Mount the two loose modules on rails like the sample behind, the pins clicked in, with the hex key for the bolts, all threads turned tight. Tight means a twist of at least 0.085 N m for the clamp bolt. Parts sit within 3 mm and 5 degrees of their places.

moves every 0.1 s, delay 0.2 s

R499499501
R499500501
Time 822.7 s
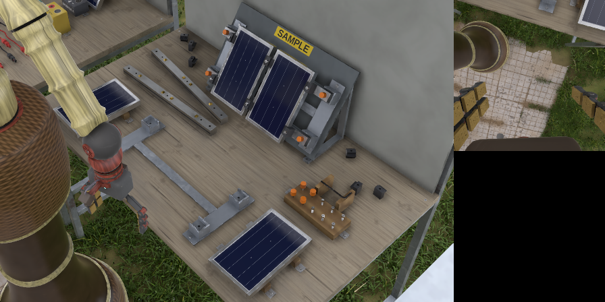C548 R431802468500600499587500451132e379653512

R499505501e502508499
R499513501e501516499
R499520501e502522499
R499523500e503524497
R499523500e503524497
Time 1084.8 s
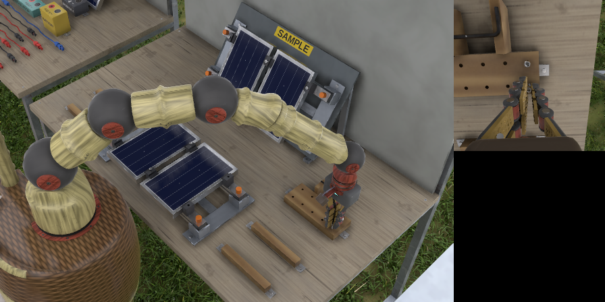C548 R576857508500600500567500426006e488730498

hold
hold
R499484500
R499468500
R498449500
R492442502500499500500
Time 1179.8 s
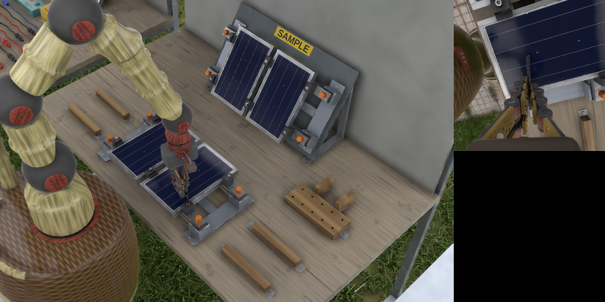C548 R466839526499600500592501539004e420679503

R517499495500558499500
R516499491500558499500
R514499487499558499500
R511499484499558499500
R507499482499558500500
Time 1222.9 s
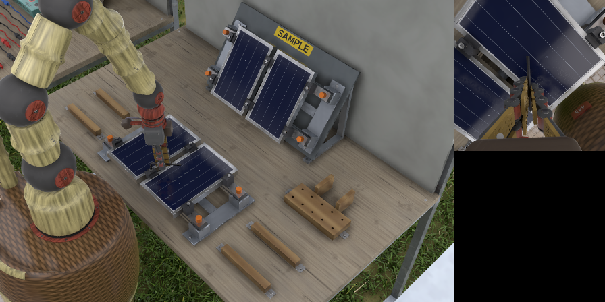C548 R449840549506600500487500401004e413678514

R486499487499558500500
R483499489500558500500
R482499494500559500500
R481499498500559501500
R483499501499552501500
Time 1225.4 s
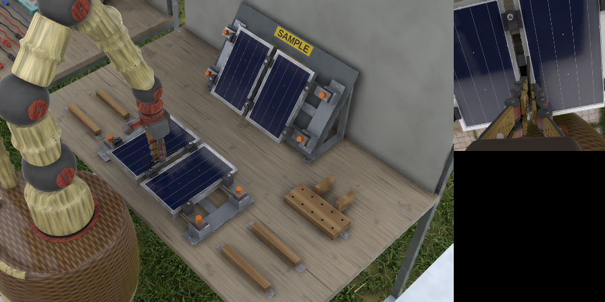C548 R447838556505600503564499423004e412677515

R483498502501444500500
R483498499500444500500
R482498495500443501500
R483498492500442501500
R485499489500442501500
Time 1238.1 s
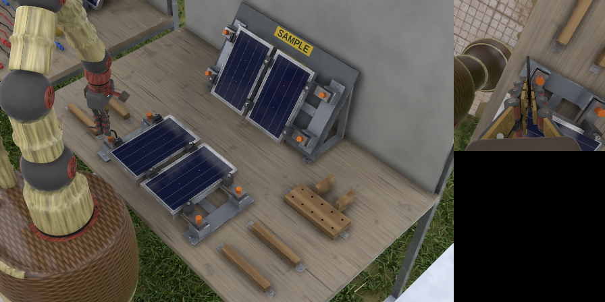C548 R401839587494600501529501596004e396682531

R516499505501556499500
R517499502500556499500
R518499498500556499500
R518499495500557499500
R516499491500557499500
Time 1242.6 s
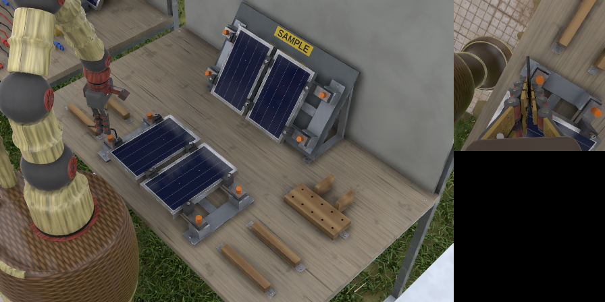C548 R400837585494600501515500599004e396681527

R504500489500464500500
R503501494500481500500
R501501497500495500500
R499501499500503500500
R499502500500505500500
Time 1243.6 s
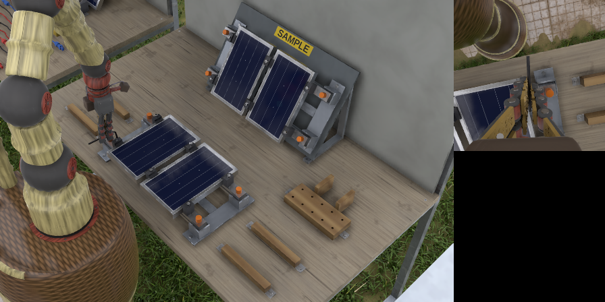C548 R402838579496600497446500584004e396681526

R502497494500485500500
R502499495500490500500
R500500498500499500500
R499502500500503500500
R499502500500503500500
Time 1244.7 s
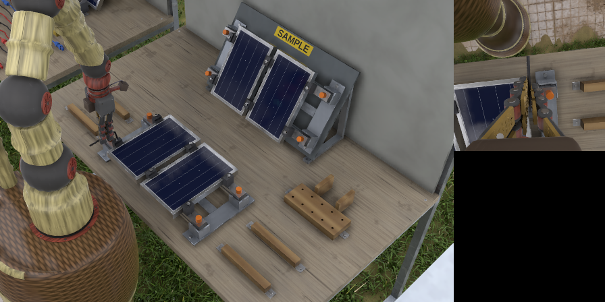C548 R402838578496600497438500578004e396681526

R499496501500509501500
R497497502500516500500
R497499502500514500500
R498500501500508500500
R500501500500505500500
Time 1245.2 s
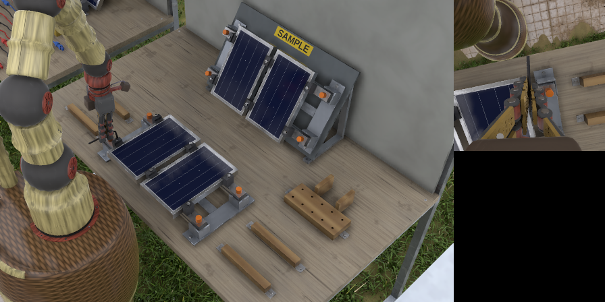C548 R402838579495600497448500586004e396681526

R500501500501504500500
hold
R501501499
hold
hold
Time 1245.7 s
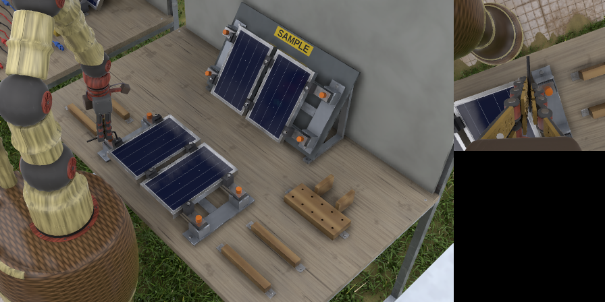C548 R401839580494600498457500590004e396681526

R501497499
R501493498500498500500
R501490496500491500500
R502490493500483500500
R504492491500475500500
R505495491500470500500
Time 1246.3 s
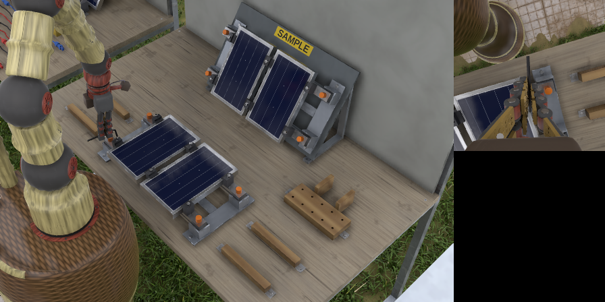C548 R402836579494600497449500586004e396680524

R505496493500473500500
R505496495500481500500
R503496497500490500500
hold
R500499498
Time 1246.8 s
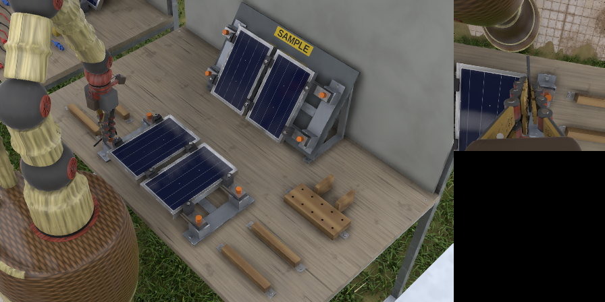C548 R404834576496600495418500557004e396679522

hold
hold
hold
R500502499498500501500
R500506500496500503500
R500507500
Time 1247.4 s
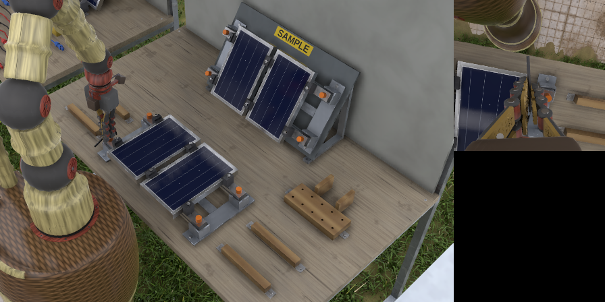C548 R404834576496600495417500556004e396679521

R500505499499500501500
R500503498
R499502498
R499501498
hold
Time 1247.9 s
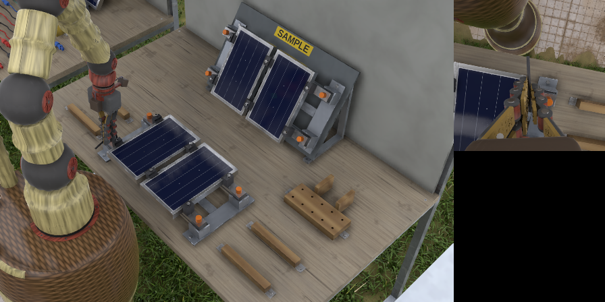C548 R404838577493599490417500556004e398682527

hold
R500498499
R500497499500501500500
R498497501500510500500
R496497502500518500500
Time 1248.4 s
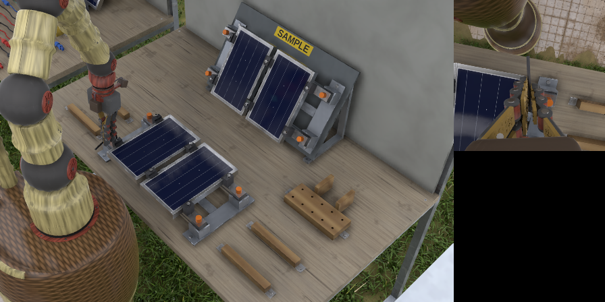C548 R404838576494599491417500556004e398682527

R495498503500522500500
R495499503500522500500
R497500502500515500500
R499501501500508500500
R499501500500505500500
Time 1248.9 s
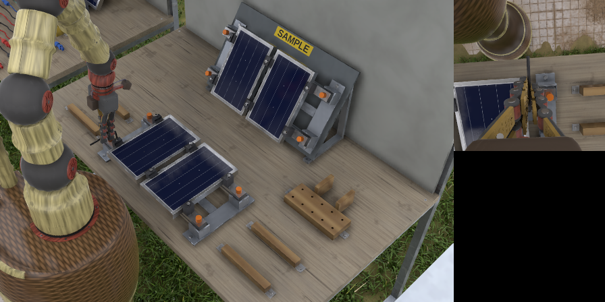C548 R402838578491599493438500578004e397682527

R499502500500503500500
R500502499500502500500
hold
hold
R498499503501514500500
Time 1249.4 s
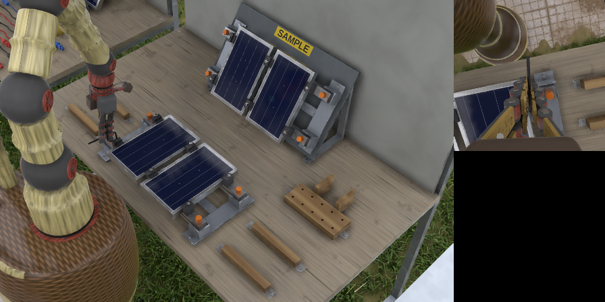C548 R402839579491599494446500584004e398682528

R496499508500531500500
R497499512500544500500
R499499515500553500500
R503499516501557500500
R506499516501558500500
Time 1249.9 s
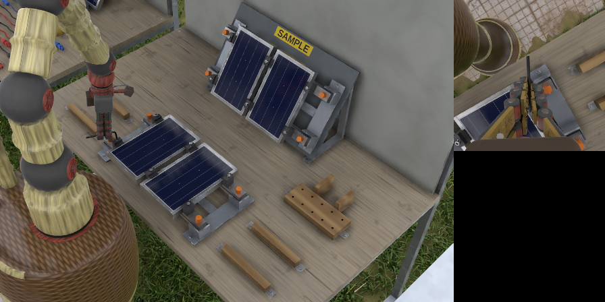C548 R400839582489599498484501599004e398682529

R510499514501558499500
R513499511500556499500
R514498507501552499500
R514498504501548499500
R514498501500546499500
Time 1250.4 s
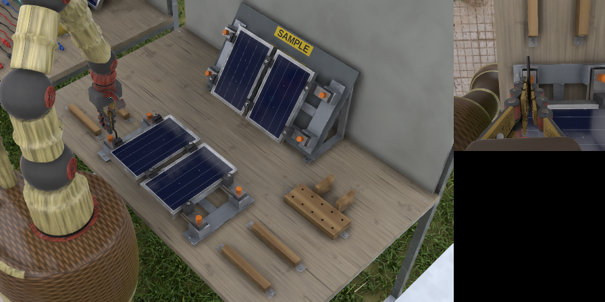C548 R404839591493599508579501561004e398681531

R515499499500546500500
R514499496500545500500
R513498494500545499500
R512498491499545499500
R511499489499546500500
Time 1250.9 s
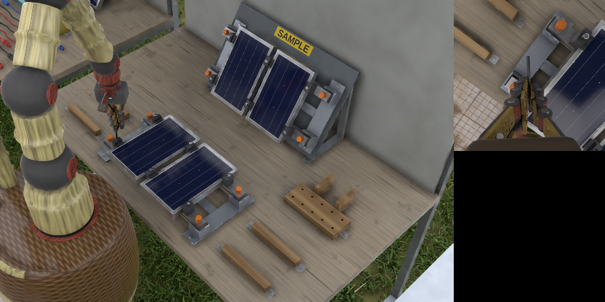C548 R411839593501599512599501486004e399680532

R510499487499549500500
R508499484499552500500
R505499482499554500500
R502499481499555500500
R498499480499557500500
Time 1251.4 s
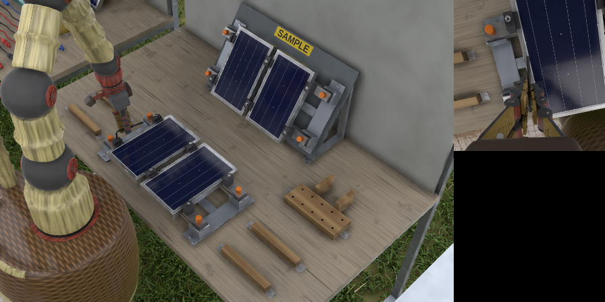C548 R418839587510599506544501410004e399681531

R495498480499558500500
R491499482499558500500
R488499484499558500500
R485499488499559500500
R483499491499557501500
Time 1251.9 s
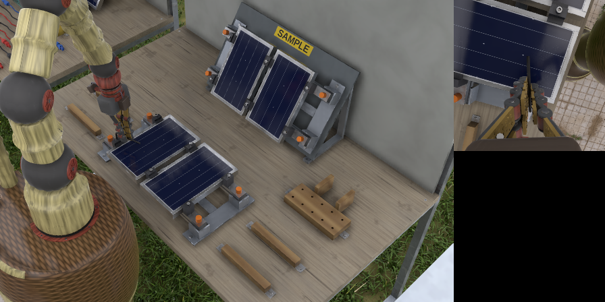C548 R417839579510599496452501412004e398682528

R485499495500547501500
R489499498500534501500
R495497499
R500496499500497500500
R506495499500480500500
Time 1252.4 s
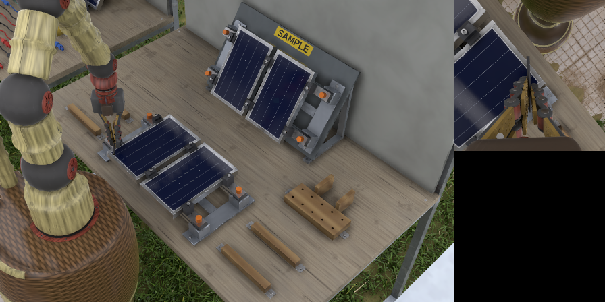C548 R409839575500599489400500497004e398682527

R510494500501467500500
R513495503501456501500
R515496506501447500500
R514497510500443500500
R512498512500442499500e500504499
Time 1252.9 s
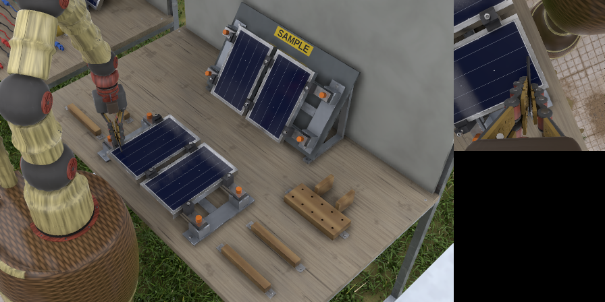C548 R412838575504599490406500465004e398681526

R508499514501441500500
R504498515501442500500
R501497517501443500500
R497499516500444500500
R494499514500446500500
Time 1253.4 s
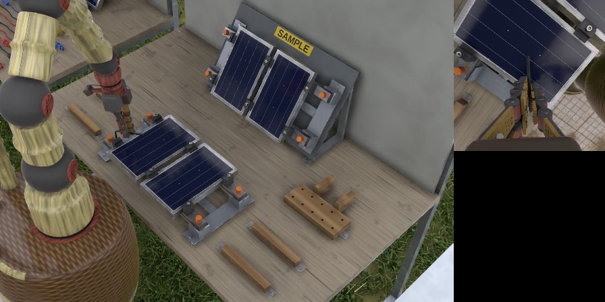C548 R418837583511599500497500400004e398682526

R492498512501448500500
R489498509501450500500
R487498507501451501500
R486498505500451501500
R486499502500451500500
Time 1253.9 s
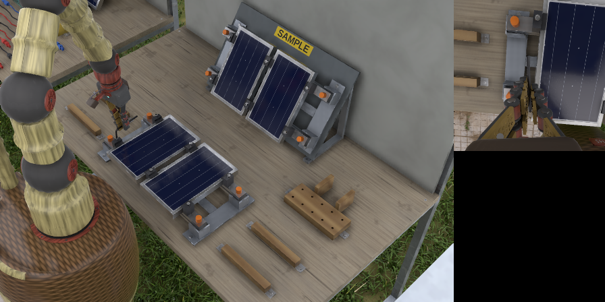C548 R415837591507599509582500443004e398681528

R485498500501451500500
R485498497501451501500
R485498494500450500500
R486498491500448500500
R487498488500446500500
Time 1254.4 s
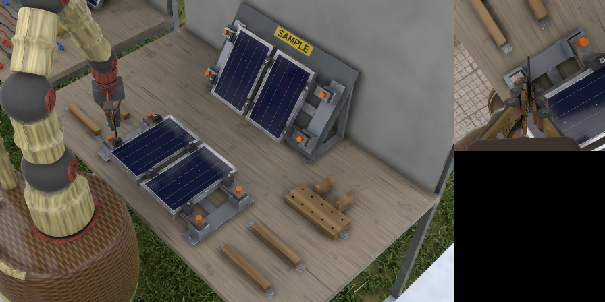C548 R407837592497599511595500531004e398681528

R490499484500444501500
R493498483500443501500
R496499481500442500500
R499500481500442500500
R502500482500447500500
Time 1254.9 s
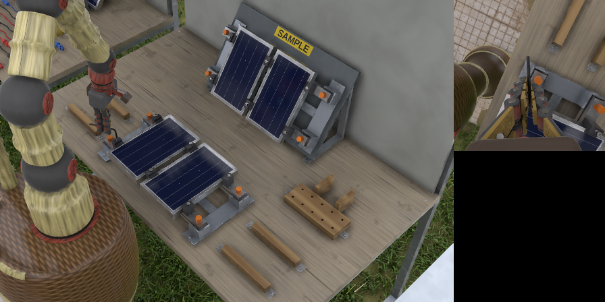C548 R401837587489599504534500594004e397682526

R504500487500459500500
R504501492500474500500
R502501496
R500501499500501500500
R499501500500505500500
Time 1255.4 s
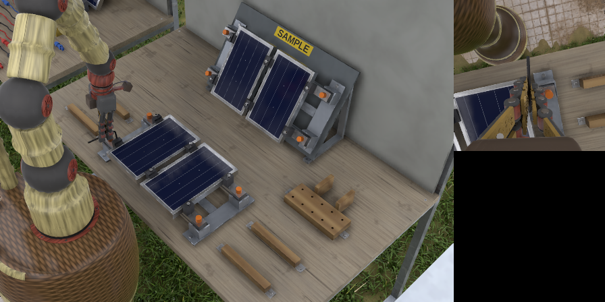C548 R402838579491599494444500583004e397683526

R499502500500504500500
hold
R500499499501501500500
hold
hold
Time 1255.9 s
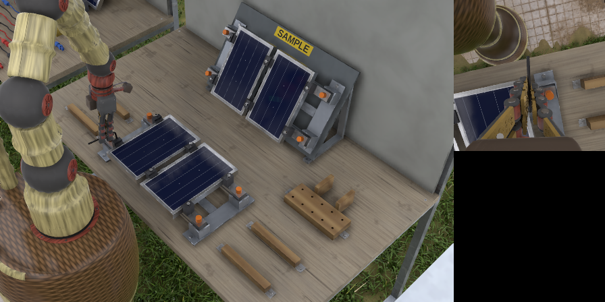C548 R402839579491599493446501584004e397684527

R498499503500515500500
R496499508500531500500
R497499512500544500500
R499499515500553500500
R503499516501557500500
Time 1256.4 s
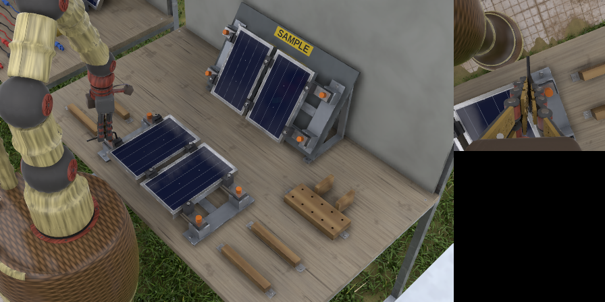C548 R401839581490599496467500594004e397683527

R507499515501558500500
R510499513501556500500
R512499510500554499500
R514499507500551499500e502497510
R515499504500549499500
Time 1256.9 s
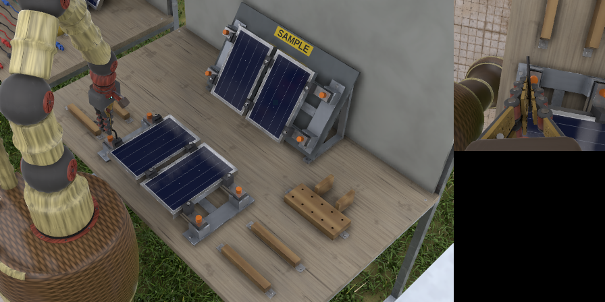C548 R402839589490599506556500583004e398683529

R515498501500548499500
R515499498500547499500
R515498496500547499500
R514499493500547499500
R513499491499547499500
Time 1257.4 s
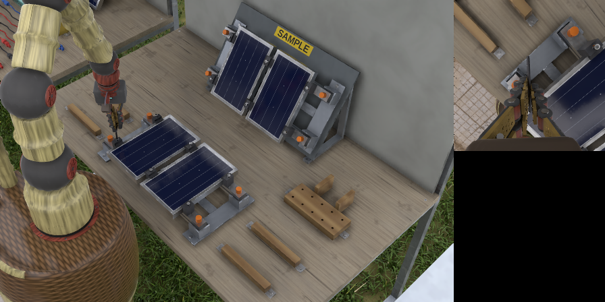C548 R410839593500599512600501494004e399681531

R511499488499548500500
R510499485499550500500
R508499483500552500500
R504499481499554499500
R501499480499556500500
